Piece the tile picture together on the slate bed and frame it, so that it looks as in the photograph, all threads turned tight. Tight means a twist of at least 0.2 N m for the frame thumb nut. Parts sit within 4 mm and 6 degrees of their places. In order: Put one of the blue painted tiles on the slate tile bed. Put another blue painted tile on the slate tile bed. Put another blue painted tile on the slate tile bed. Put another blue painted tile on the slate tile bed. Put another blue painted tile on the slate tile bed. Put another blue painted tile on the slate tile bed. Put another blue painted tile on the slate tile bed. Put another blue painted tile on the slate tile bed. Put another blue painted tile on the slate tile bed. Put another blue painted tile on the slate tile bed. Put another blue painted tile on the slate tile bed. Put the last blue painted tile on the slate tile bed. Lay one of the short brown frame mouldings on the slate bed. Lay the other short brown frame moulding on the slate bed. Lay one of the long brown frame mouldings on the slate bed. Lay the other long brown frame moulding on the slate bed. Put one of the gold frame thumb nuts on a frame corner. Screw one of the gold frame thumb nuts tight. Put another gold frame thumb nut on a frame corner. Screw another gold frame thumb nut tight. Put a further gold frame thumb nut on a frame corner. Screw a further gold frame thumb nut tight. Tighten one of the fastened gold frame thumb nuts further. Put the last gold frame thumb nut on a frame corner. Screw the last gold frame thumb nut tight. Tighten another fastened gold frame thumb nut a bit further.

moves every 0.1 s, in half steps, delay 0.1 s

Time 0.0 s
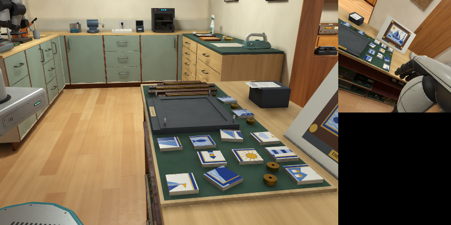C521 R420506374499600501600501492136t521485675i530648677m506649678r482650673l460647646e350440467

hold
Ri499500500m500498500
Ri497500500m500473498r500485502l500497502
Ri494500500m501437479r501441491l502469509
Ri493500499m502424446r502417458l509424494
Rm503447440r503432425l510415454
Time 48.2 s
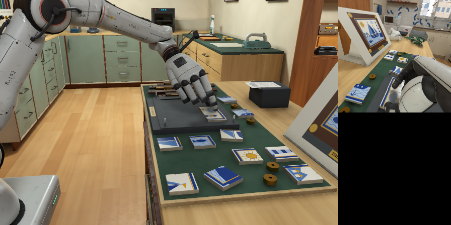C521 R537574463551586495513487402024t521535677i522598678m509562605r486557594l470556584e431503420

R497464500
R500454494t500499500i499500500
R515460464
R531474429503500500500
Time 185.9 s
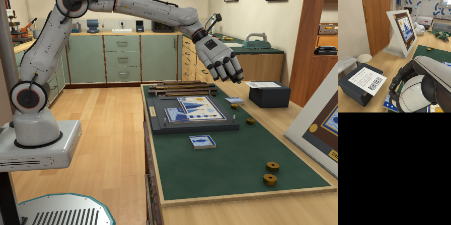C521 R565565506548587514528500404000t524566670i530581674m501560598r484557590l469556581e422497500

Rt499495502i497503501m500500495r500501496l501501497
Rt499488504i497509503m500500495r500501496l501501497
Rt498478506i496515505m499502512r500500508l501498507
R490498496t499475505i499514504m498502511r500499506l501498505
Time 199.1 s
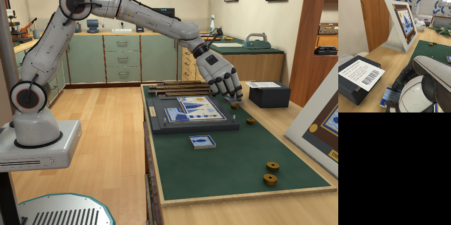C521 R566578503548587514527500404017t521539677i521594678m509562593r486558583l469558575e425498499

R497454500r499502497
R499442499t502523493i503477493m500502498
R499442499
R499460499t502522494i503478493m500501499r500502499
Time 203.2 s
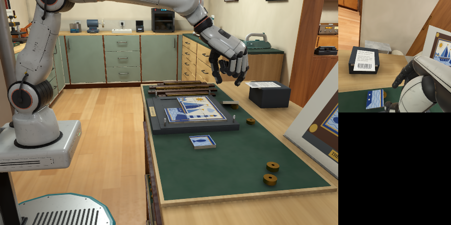C521 R555560483506598520592502462024t521535676i522598678m508562606r486557594l470555585e415492485

R516518526494454500500
R515520524494460500500
R511516520496466498500
R505508511499480499500
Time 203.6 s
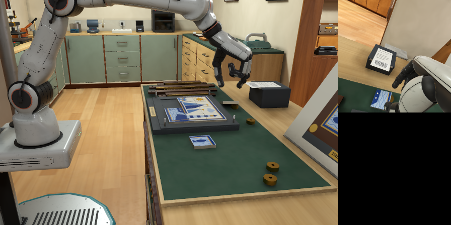C521 R558565489498599514600502497024t521535676i522598678m508562606r486557594l470555585e424497484

R500502503501494499500
hold
R499498499
R499500501
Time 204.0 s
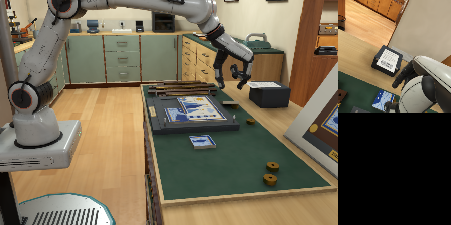C521 R559566490498599514600502503024t521535676i522598678m508562606r486557594l470555585e424497484

R496516510504500499500
R494536520507500499500
R494548514507500499500
R497546503
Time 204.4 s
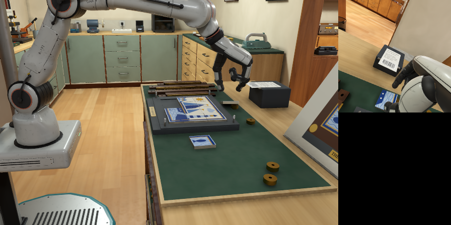C521 R558570492498599517600501503024t521535676i522598678m508562606r486557594l470555585e424497484

R497534494
R497520494501500499500t500503500i500499500
Rt500505500i500493500
Ri500492500
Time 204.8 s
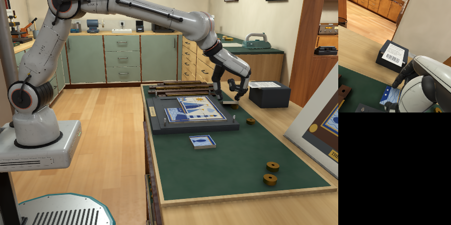C521 R558578492499598519600501503023t521536676i522598678m508562606r486557594l470555585e424497483

R497498500t500504500i500496500
Rt499500500i500500499
Rt500510497i501490497m500500498r500500498l500501498
Rt502520494i502479494m501499495r500500496l501500496
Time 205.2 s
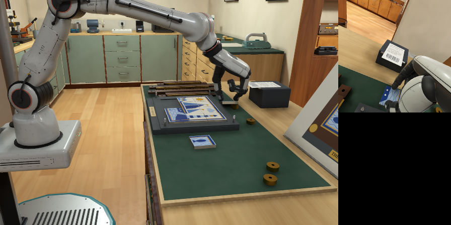C521 R558578492499598519600500503018t521539677i522594678m508562606r486557594l470555585e424497483

Rt503528491i503472491m501500495r500500496l501501496
Rm500500495r500500496l501501496
Rm500500495r500500496l501501496
R499496501r500501496
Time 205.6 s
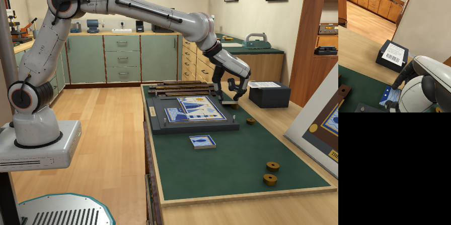C521 R558578492499598519600500503018t521539676i521594678m509562599r486557588l470557580e424497483

R499492501m500500496r500501496l500501497
R497484503m500500496r500501496l500501497
R499474501
R499466499504500502500m500500496r499501497l500501497
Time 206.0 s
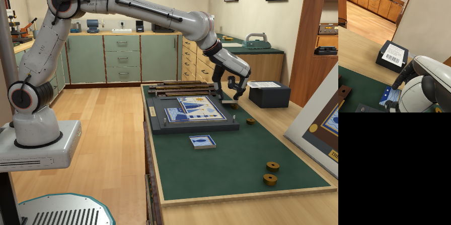C521 R558576493499598519600500503018t521539676i521594678m509562594r486558584l470558576e424497484

R499462493521500502500
R499462487540498501500m500501497r499502498
R499468484545498501500
R499472487541500499500
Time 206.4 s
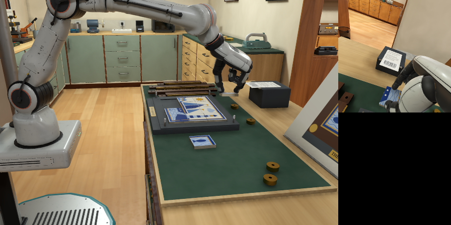C521 R558568492498593537600501504018t521539676i521594678m509563590r486560581l469559573e425498479

R499484493524500499500m500501499r500502499l500501499
R499492496
R499498501503500500500
hold
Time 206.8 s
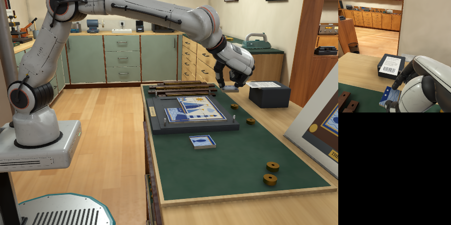C521 R558565492498587550600500504019t521539676i521594678m509564589r486561580l469560572e426499477

hold
hold
R499498499
R487496495500508500500
R469490491500522500500
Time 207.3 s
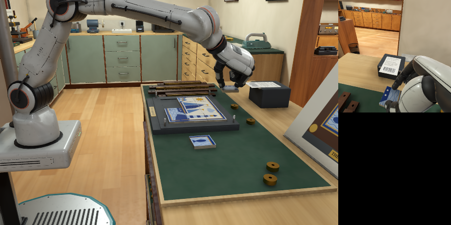C521 R558565492498586550600500504019t521539676i521594678m509564589r486561580l469560572e426499477

R449484488500536500500
R438484484500544500500
R437486483500544500500
R442490486499540501500
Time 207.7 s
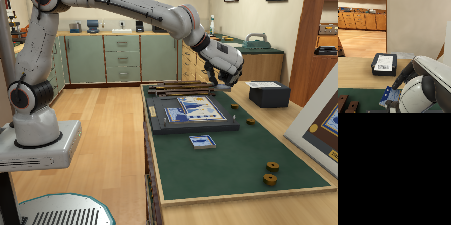C521 R550563489510586550598500480019t521539676i521594678m509564589r486561580l469560572e411491481

R452494488497534503500
R458496491499530501500
R461494491499528501500
R465496492499526501500
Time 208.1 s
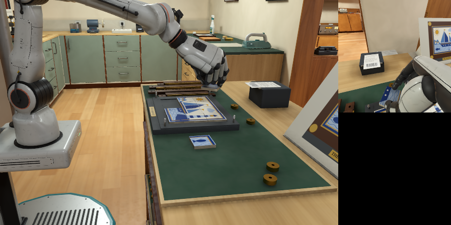C521 R540562486524586545589500454019t521539676i521594678m509564589r486561580l469560572e394486485

R466496494499522501500
R468498495499522501500
R468498492499522501500
R469500494500522503500
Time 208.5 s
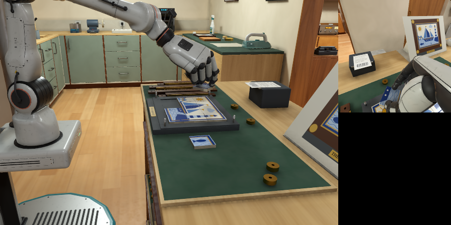C521 R533561484532586540579500438019t521539676i521594678m509564589r486561580l469560572e384485487

R469500494500522503500
R469498494499522501500
R465500492499526501500
R463500491500528503500
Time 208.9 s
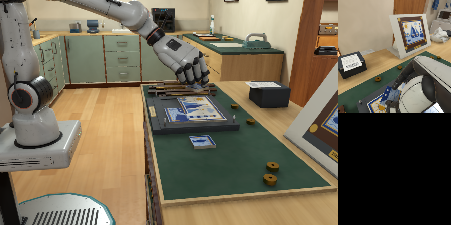C521 R526561482539586533565500424019t521539676i521594678m509564589r486561580l469560572e375485488

R459502489500532503500
R452504490500536503500
R445508489499542501500
R439512486499548501500
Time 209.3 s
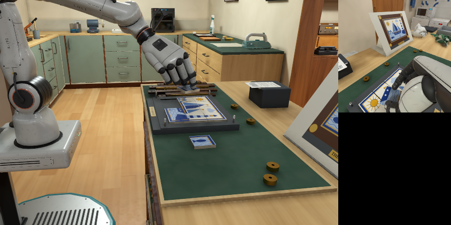C521 R518562480544586525547501412019t521539676i521594678m509564589r486561580l469560572e369486487

R444514487500546503500
R456512489500536503500
R472510491500524503500
R487504495
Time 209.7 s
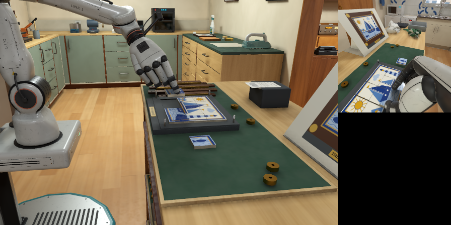C521 R507565476550586509517500402019t521539676i521594678m509564589r486561580l469560572e366486485

hold
hold
hold
hold
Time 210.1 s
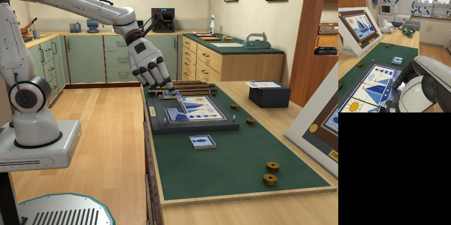C521 R505565476550586507513500401019t521539676i521594678m509564589r486561580l469560572e366486485

R500500500
hold
R500500500
R500500500
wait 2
R496514498500496500500
R493530496500494500500
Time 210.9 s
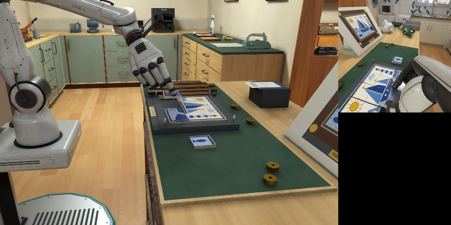C521 R505565476550587507513500401019t521539676i521594678m509564589r486561580l469560572e367486485

R496534496
R499528499
R499520499
R500512500
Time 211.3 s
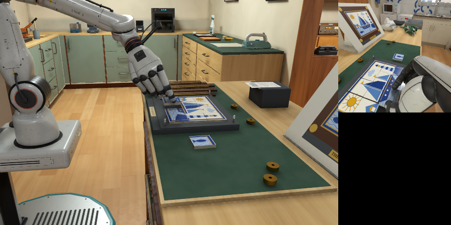C521 R505573475549587508516500401019t521539676i521594678m509564589r486561580l469560572e367486485

R503504500
R503502500
R501506499
R501510499i505473491
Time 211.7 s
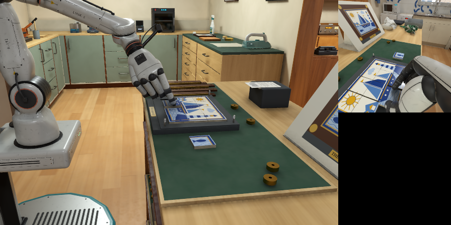C521 R505574476549587508516500401019t521539676i521594678m509564589r486561580l469560572e368486486

Rt502521494i504480494m500500503r500499502l501499502
Rt500508498i501493498m500498510r500498504l501497507
Rt500498500i499502500m499498515r500497512l502495509
Rt500497500i499504500r500497510l501498509
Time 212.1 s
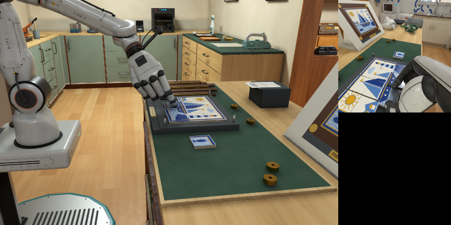C521 R505575475549587508515500401018t521539676i522594678m509563593r486560582l469558575e369486486

Rt500496500m500500507l500499505
R497500500497500500500r500500503
R493498504484500498500t500499500i500499500r500500502l500500502
R490494507473500495500i500499500
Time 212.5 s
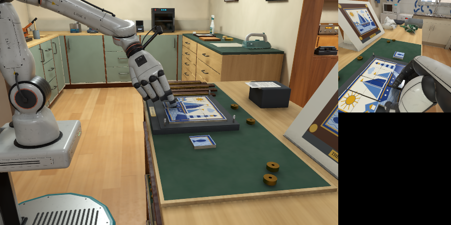C521 R505575475550587506515498401023t521535676i521598678m509561605r486557593l469555584e369486485

R494494500480500497500
R502496490
R503500486
R502500490
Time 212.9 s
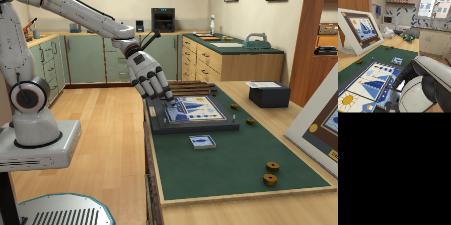C521 R504574475551586496515486402023t521535676i522598678m509561605r486557594l469555585e370486485

R499498496499500499500
hold
hold
hold
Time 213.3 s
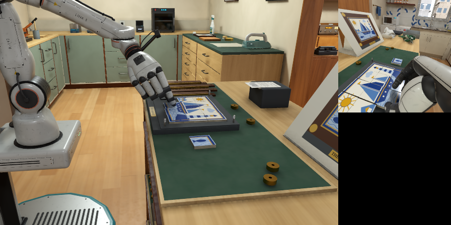C521 R504574474551586496516486402023t521535676i522598678m509561605r486557594l469555585e370486485

R500494500
R499484501
R499466501
R500456497500504500500i500501500
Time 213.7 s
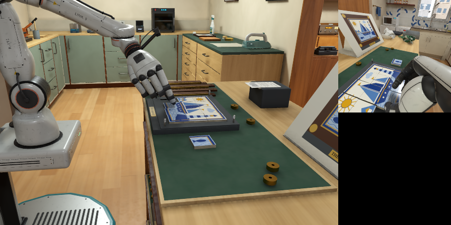C521 R504572474551586496515486402023t521535676i522598678m509561605r486557594l469555585e369486485

R509462478503520500500
R519476457506540500500
R530486438506558500500
R533490427506568500500
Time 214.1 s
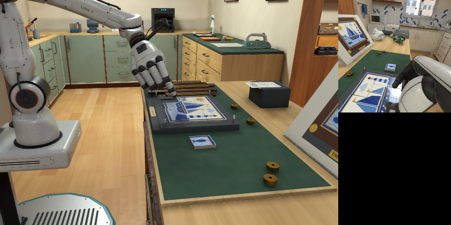C521 R507565467550586488495489401024t521535676i522599678m509562605r486557594l469555585e373485486

R536496422506572500500
R536498422504572499500
R536500422503570497500
R536502422503570497500
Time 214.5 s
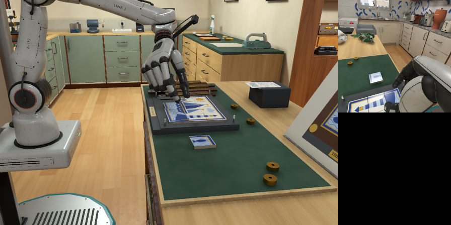C521 R514563448537587466440494420024t521535676i522599678m509562605r486557594l469555585e407489490

R534506423503568497500
R533512427502564496500
R530518430500560494500
R527522436500556494500
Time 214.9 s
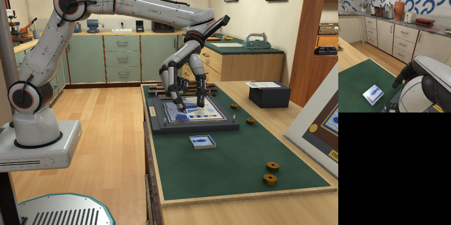C521 R520565432519587454410497457024t521535676i522599678m509562605r486557594l469555585e433503485

R522524442499546496500
R518522455500536497500
R509514472500522497500
R505506487
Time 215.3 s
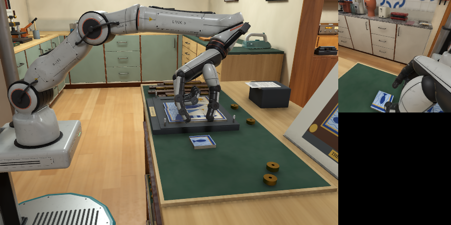C521 R524569422507587452401499484024t521535676i522599678m509562605r486557594l469555585e449518478

hold
hold
R499498499499500499500
hold
